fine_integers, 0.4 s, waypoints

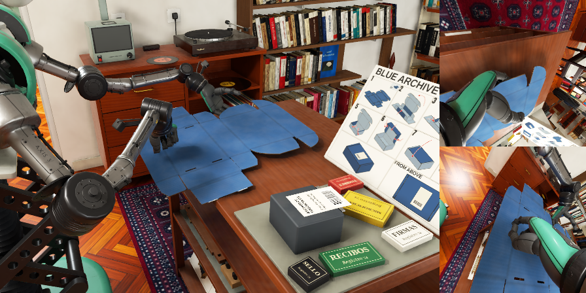R 446 -50 754, 13 -2 -99, 22 98 1, 0, tips 33 78 94, 29 109 122, 5 40 64, -10 38 59, -22 37 54. L 785 131 803, 60 -80 -1, -21 -17 96, 70, tips 15 -5 124, 21 -89 125, 4 -90 125, -12 -90 121, -27 -91 109. Base. Camera 188 -1024 1298, 37 81 -46, 91 -42 -2
44644,-4995,75352,3287,29883,-67,0,3318,7796,9435,2879,10916,12172,523,4022,6403,-1013,3755,5872,-2226,3719,5429,78547,13099,80330,15969,2968,7163,6968,1501,-469,12433,2104,-8899,12525,408,-8976,12530,-1224,-8985,12148,-2725,-9081,10864,0,0,0

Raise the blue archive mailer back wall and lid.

46567,-3718,74981,7250,29100,1287,0,3273,7762,9389,2876,10954,12160,525,4024,6394,-1013,3723,5826,-2207,3721,5418,78360,12906,80333,16072,2452,7679,6955,1498,-453,12432,2108,-8876,12529,411,-8959,12528,-1227,-8969,12148,-2805,-9194,10850,-6,23,1
